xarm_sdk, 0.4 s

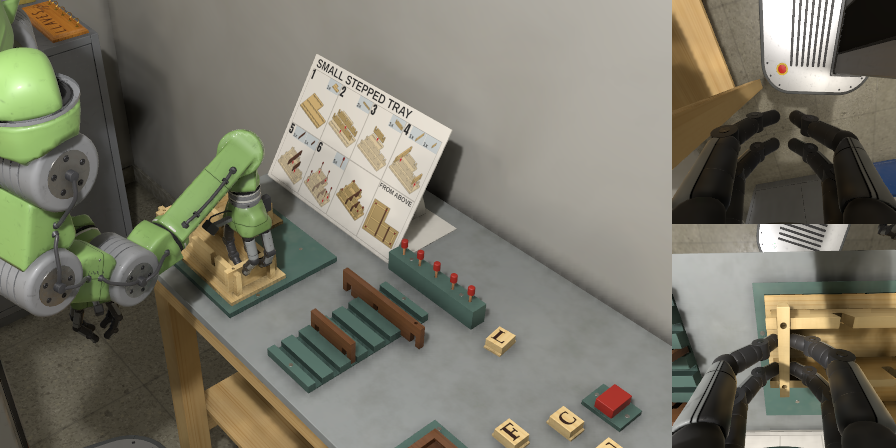R 421 -2 870, 0 0 -100, -27 96 0, 6, tips 19 -11 147, 18 11 146, -18 11 147, -18 -11 146. L 134 195 631, 0 0 -100, -100 0 0, 9, tips 18 13 147, 18 -12 146, -18 -12 147, -18 13 146. Base. Camera 27 -1282 1980, 33 72 -61, 91 -41 0
right.set_servo_cartesian([421.0, -2.1, 869.7, -180.0, 0.3, -164.2])
right.set_gripper_position(41)
right.move_thumb(18.6, -10.9, 146.9)
right.move_index(18.4, 11.2, 146.2)
right.move_middle(-18.4, 10.9, 146.8)
right.move_ring(-18.4, -11.2, 146.2)
left.set_servo_cartesian([134.2, 194.6, 630.5, 180.0, 0.0, -89.8])
left.set_gripper_position(63)
left.move_thumb(18.4, 13.0, 146.7)
left.move_index(18.4, -12.4, 146.3)
left.move_middle(-18.4, -12.4, 146.6)
left.move_ring(-18.4, 12.9, 146.4)
base.move(0.0, 0.0, 0.0)

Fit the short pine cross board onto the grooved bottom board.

right.set_servo_cartesian([421.3, -2.0, 865.3, -180.0, 0.3, -164.2])
right.set_gripper_position(0)
right.move_thumb(18.6, -2.4, 143.9)
right.move_index(18.4, -0.3, 141.2)
right.move_middle(-18.4, -1.1, 141.7)
right.move_ring(-18.4, 0.3, 141.2)
left.set_servo_cartesian([134.1, 194.4, 630.6, 180.0, 0.0, -89.8])
left.set_gripper_position(65)
left.move_thumb(18.4, 12.9, 146.7)
left.move_index(18.4, -12.7, 146.4)
left.move_middle(-18.4, -12.7, 146.7)
left.move_ring(-18.4, 12.5, 147.0)
base.move(0.0, 0.1, 0.0)
